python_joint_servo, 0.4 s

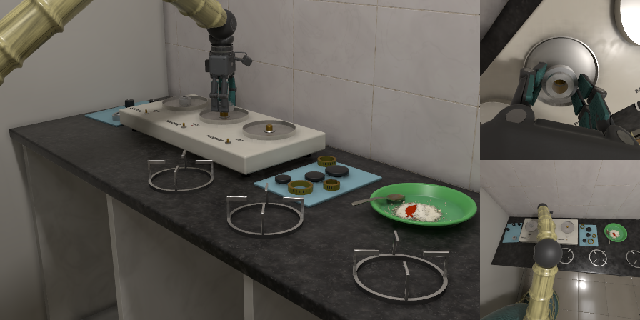R joints 133 18 17 76 -28 -62 79, 891 -294 113, 0 0 -100, -91 -41 0, 57. Torso joints 535. Base. Camera -443 -1576 597, 69 64 -34, 67 -74 -2
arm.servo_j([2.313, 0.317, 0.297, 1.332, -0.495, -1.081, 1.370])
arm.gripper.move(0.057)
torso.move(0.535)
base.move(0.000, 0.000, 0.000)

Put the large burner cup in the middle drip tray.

arm.servo_j([2.298, 0.320, 0.295, 1.340, -0.501, -1.057, 1.374])
arm.gripper.move(0.050)
